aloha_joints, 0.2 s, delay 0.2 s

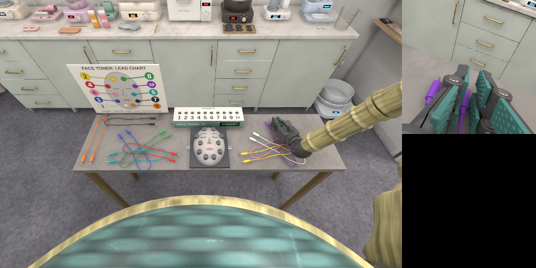R joints 102 40 11 103 140 -60 -17, 782 -403 30, 93 16 -33, 17 -99 0, 12. Torso joints 788. Base. Camera 124 -1 808, 60 0 -80, 0 -100 0
[1.782, 0.706, 0.185, 1.799, 2.438, -1.056, -0.292, 0.11, 0.788, 0.000, 0.000, 0.000]

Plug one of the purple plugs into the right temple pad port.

[1.759, 0.702, 0.193, 1.779, 2.434, -1.057, -0.283, 0.08, 0.788, 0.000, 0.000, 0.000]
